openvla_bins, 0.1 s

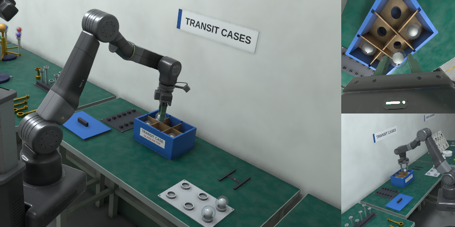R -41 10 1729, -18 90 40, 12 43 -90, 49. Base. Camera 1729, 11 -89 -44

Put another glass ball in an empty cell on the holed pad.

128 132 130 128 128 128 100 128 128 128
